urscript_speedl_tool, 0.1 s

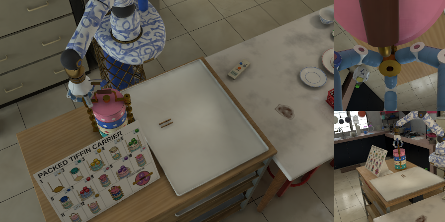R -335 1184 826, 0 100 0, -50 0 -87, 21, tips 0 -18 130, 19 6 131, -14 10 130. Base. Camera 1419, -1 84 55, 100 1 0

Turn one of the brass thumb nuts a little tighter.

speedl(in_tool([-0.004, 0.006, 0.002, -0.01, -0.01, 1.53]), a=5)
rq_move(244)
set_thumb([0.000, 0.010, -0.011])
set_index([-0.011, -0.010, -0.020])
set_middle([0.009, -0.010, -0.020])
set_base([0.000, 0.000, 0.00])
